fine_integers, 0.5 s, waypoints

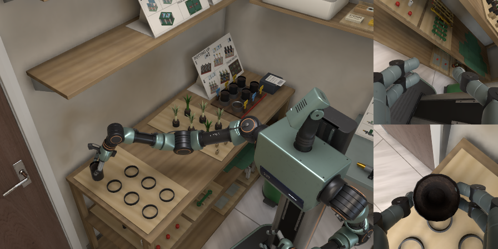R 648 -635 167, 41 -25 -87, -52 -86 0, 50, tips 0 -33 145, 12 34 146, -12 34 146. L 207 51 14, -8 -84 -53, -73 -31 60, 44, tips 0 31 145, 12 -30 147, -12 -30 147. Base. Camera 971 479 1409, -45 -59 -67, -80 60 0
64799,-63523,16695,28094,-7840,7258,4983,0,-3310,14505,1152,3357,14632,-1152,3410,14639,20734,5073,1412,19576,-9095,4018,4420,0,3137,14547,1151,-2993,14654,-1151,-2993,14654,0,0,0

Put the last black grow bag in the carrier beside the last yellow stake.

61225,-55484,24768,28675,-6570,7431,3512,0,-1691,14126,1152,2019,14355,-1152,2115,14414,20722,5066,1416,19582,-9101,4029,4462,0,3114,14577,1151,-3098,14665,-1152,-3098,14665,1,3,5
